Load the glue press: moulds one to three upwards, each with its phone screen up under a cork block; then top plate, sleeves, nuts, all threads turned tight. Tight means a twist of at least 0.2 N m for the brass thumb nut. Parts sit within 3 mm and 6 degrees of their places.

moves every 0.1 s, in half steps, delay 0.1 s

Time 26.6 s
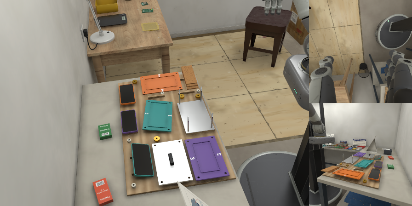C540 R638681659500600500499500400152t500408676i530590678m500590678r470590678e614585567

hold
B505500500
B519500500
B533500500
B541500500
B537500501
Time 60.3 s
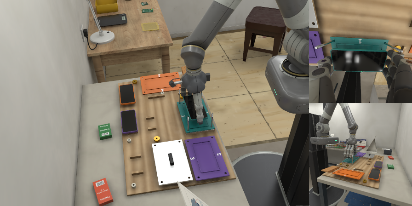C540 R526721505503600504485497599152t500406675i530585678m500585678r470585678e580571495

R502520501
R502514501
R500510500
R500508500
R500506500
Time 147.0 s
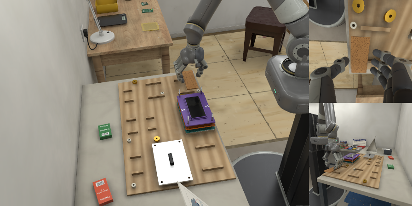C540 R526729572493599514401495484065t500455676i530543678m500543678r470543678e575577533

R500512502
R500508502
R500506502
R498506500t500504500i500496500m500496500r500496500
R500506500t500505500i500495500m500495500r500495500
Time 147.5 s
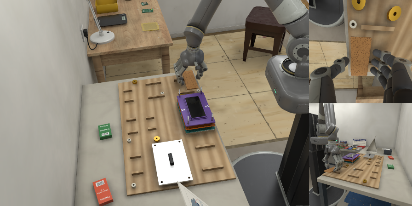C540 R526732572493599514401495484065t500455676i530543678m500543678r470543678e573579534

R500504500t500505500i500495500m500495500r500495500
Rt500505500i500495500m500495500r500495500
Rt500505500i500495500m500495500r500495500
Rt500505500i500495500m500495500r500495500
Rt500501500i500499500m500499500r500499500
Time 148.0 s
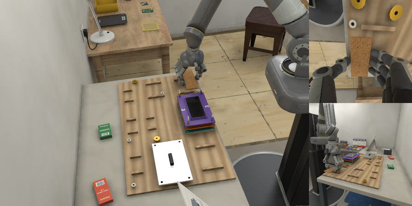C540 R526733572492599514401495484053t500460676i530536678m500536678r470536678e573579534

Rt500504499m500499500r500499500
Rt500508498i500498499m500497499r500498499
Ri500497499r500497499
Ri500496499m500496499r500496499
hold
Rt500507499
hold
R500490500
R500478498
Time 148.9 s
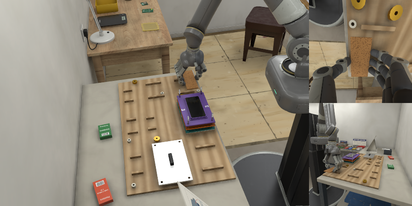C540 R526733572493599514401495484052t500461676i530536678m500536678r470536678e573579534

R500462492
R500448485498500500500
R501438471
R501432454498500499500
R499432432495500497500
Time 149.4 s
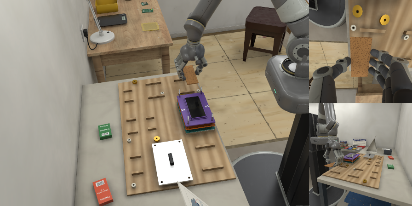C540 R526721569492599513401494484052t500461676i530536678m500536678r470536678e581573529

R502438417493500498500
R502448409494500500500
R500458403494500500500
R499468397493500498500
R501476397491500498500
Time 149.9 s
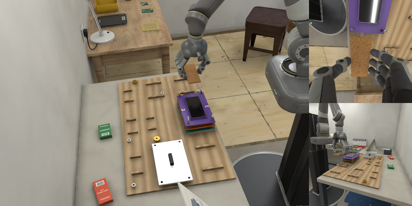C540 R526705546492599509401494485052t500461676i530536678m500536678r470536678e595564517

R501482397491502498500
R501490397493502498500
R501500405493500498500
R500506418494498500500
R501512438494500500500
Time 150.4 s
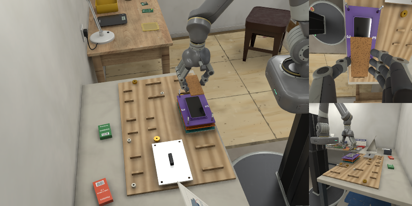C540 R527701517494600503401495486052t500461676i530536678m500536678r470536678e600562510

R501518454
R499520473
R499520488
R499516496498498500500
R500512500
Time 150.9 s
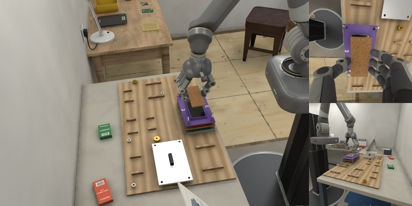C540 R527706506495600500401495486052t500461676i530536678m500536678r470536678e596563508

R500506502498500500500
hold
hold
hold
hold
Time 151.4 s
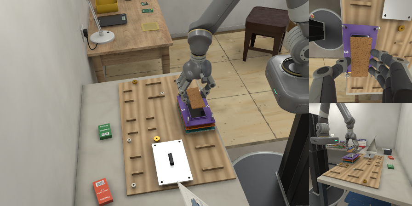C540 R527708506494600499401494485052t500461676i530536678m500536678r470536678e595563509

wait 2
R502508500
R502516500
R502524500
R500528500500502500500
R500526500
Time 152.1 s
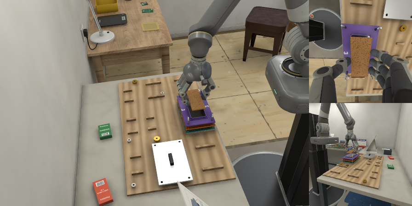C540 R527711506494600499401494485052t500461676i530536678m500536678r470536678e592564509

R500520500
R502516500
R500512500
R500508500
R500506500
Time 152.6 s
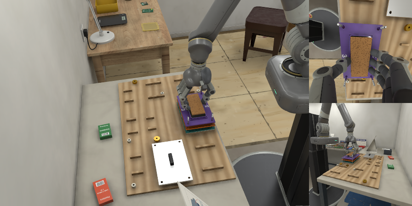C540 R527716506494600499401494486052t500461676i530536678m500536678r470536678e587566509

R500506500
R500504500
hold
hold
Rt500505499i500497499r500497499
Rt500502500i500499500m500499500r500499500
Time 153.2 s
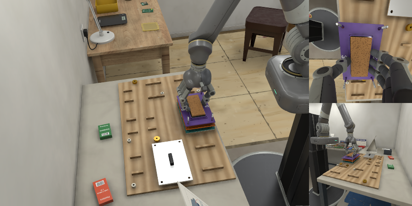C540 R527718506494600499401494486052t500461676i530536678m500536678r470536678e586567509

Rt500499500i500501500m500501500r500501500
Rt500498500i500502500m500502500r500502500
Rt500497500i500504500m500504500r500504500
Rt500496500i500505500m500505500r500505500
Rt500496500i500505500m500505500
Rr500503500
hold
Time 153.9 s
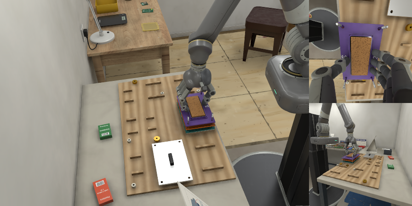C540 R527718506494600499401494486062t500457676i530541678m500541678r470541678e586567509

hold
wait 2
R500492500
R499484496
R495474489
R490468478t500496500i500504500m500504500r500504500
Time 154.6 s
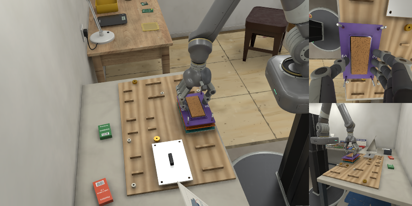C540 R527716506494600499401494486064t500455676i530543678m500543678r470543678e588566509

R482468461t500487500i500512500m500512500r500512500
R476474444t500479500i500520500m500520500r500520500
R468482430501500498500t500475500i500525500m500525500r500525500
R465490418t500478500i500522500m500522500r500522500
R462500415500500498500t500483500i500515500m500515500r500516500
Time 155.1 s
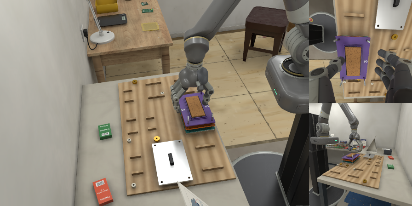C540 R521708493495600500401495486102t500437676i530562678m500562679r470562678e589565504

R461506413500498498500t500488499m500508499
R461510413
R461514413t500497499
R464518414498500499500t500499500
R464522416
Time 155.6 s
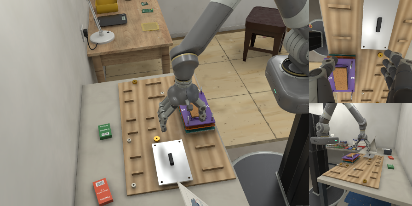C540 R510710469497600500401497486134t500420676i530577679m500577678r470578679e578572494

R463526421500500500500
R467526426500500500500
R474526437
R479528450
R483526465
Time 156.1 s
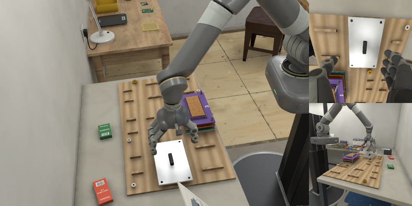C540 R501717448499600500401499486135t500420676i530577679m500578678r470578679e567583483

R490524476
R495520489500500500500
R497516497
R500514498
R500510500
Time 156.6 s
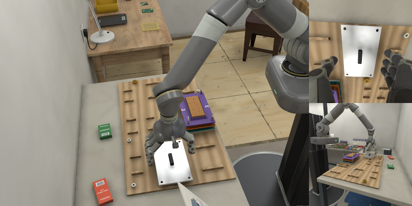C540 R498724442499600500401499486135t500420676i530577679m500578678r470578679e563588479

hold
hold
hold
hold
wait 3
R500510500
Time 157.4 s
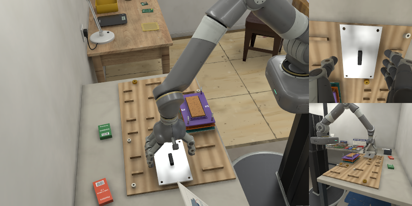C540 R498725442499600500401499486135t500420676i530577679m500578678r470578679e562589479

R500520500
R500526500
R500526500
R502520500
R500516500
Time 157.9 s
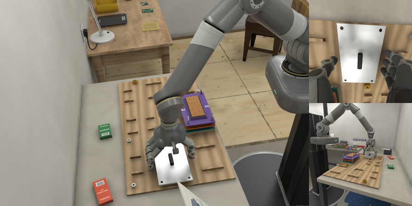C540 R498731442499600500401499486135t500420676i530577679m500578678r470578679e560592477

R500512502
R500508502t500505500i500497500m500495500r500497500
R500506500t500506500i500496500r500496500
R500504500m500495500
R500502500i500496500m500494501r500496500
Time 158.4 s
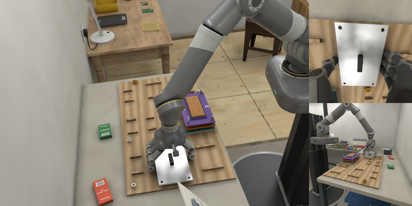C540 R499733442499600500401499486126t500424676i530574678m500574678r470575679e559593477

Rt500497500i500496500m500494501r500496500
Ri500496500m500495500
Ri500496500m500501500r500496500
Ri500496500r500496500
Ri500496500m500502500r500496500
Ri500501500r500496500
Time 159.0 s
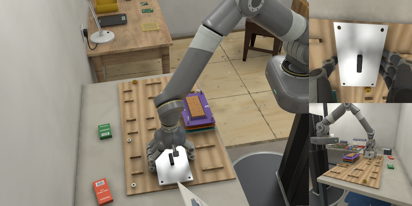C540 R498734442499600500401499486125t500422676i530569678m500570678r470569678e559593477

Rt500504500i500501500r500501500
Rt500512501i500496500m500496500r500497500
Rt500520502i500491501m500492501r500492501
Rt500523502i500488501m500489501r500488501
R500490500i500487501m500491501r500487501
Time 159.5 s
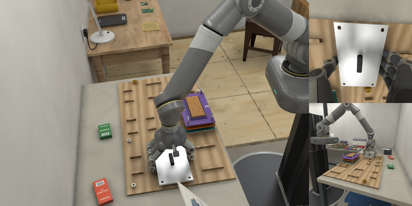C540 R499734442499600500401499486119t500426676i530568678m500568678r470568678e559593477

R500478500t500523501i500486501m500490501r500485501
R500460500
R501448504
R505432511
R510424522
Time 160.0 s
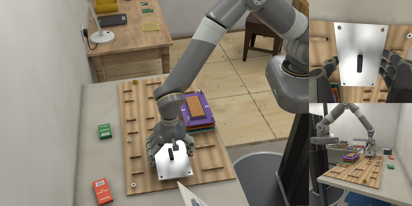C540 R499725442498600500401498486118t500426676i530568678m500568678r470568678e562589478

R519422541
R525428560
R533440574
R538452583
R540464591
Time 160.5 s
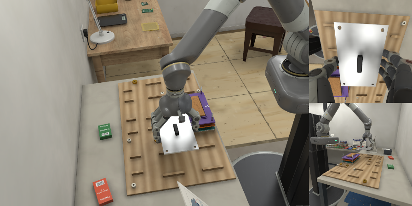C540 R505706457498600500401498486118t500426676i530568678m500568678r470568678e575575489

R541474595
R542482594
R542488594
R541496595
R540504593
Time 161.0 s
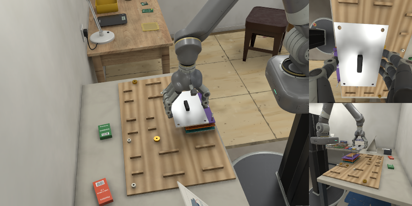C540 R517701483498600500401498486118t500426676i530568678m500568678r470568678e589566500

R535510582
R530512569
R524516554
R518520537
R509520520
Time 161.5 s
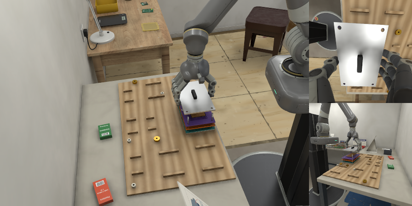C540 R525705503498600500401498486118t500426676i530568678m500568678r470568678e594564507

R504516509
R500512502
R500508500
R500504500
hold
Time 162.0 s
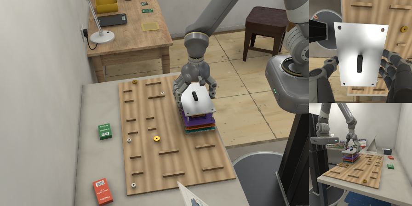C540 R526709505499600500401499486118t500426676i530568678m500568678r470568678e591565507

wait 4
R500496500
hold
hold
hold
R500500500
R502502500
R502504500
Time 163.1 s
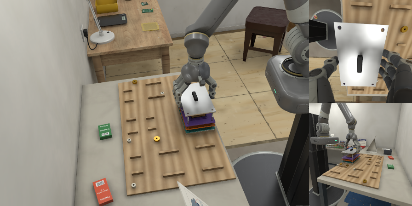C540 R526710505499600500401499486118t500426676i530568678m500568678r470568678e591565507

R502504500
R500506500
R500508500
R502508500
R502508500
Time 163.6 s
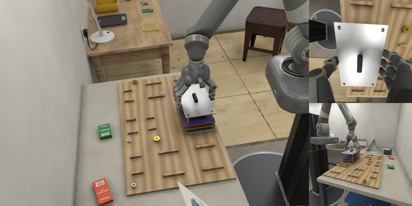C540 R526712505499600500401499486118t500426676i530568678m500568678r470568678e589566507

R500508500
R500508500
R500508500
R502508500
R500508500
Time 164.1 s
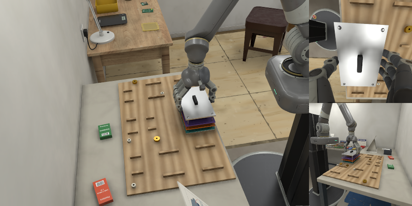C540 R526715504499600500401499486118t500426676i530568678m500568678r470568678e587567507

R500510500
R500508500
R502508500
R500506500
R500504502
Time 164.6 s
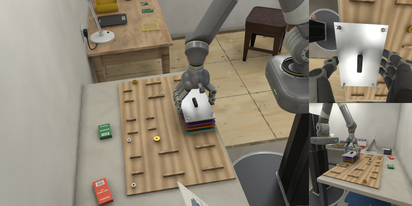C540 R526718504499600500401499486118t500426676i530568678m500568678r470568678e584568507

R500502502
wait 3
R500500500t500511502i500493501m500495501r500493501
Rt500501500i500500501m500500501r500500501
Rt500499500i500502500m500502500r500502500
Rt500498500i500502500m500503500r500502500
Rt500497500i500503500m500503500r500503500
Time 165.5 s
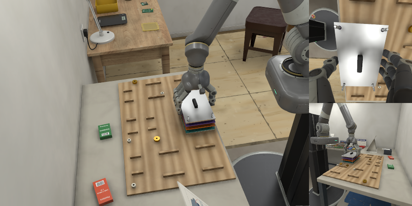C540 R526719505498600500401499486122t500424676i530570678m500570679r470570679e583568507

Rt500494500i500507500m500506500r500506500
Rt500496500r500506500
Rt500499500m500504499
hold
hold
hold
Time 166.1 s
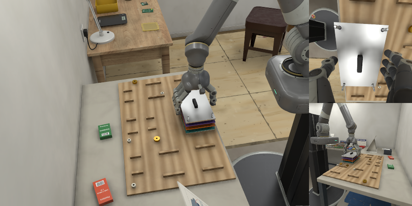C540 R526719505499600500401499486133t500420676i530577678m500577678r470576679e583568507

hold
R500490500
R500478500
R500464500
R502456500
R500454500
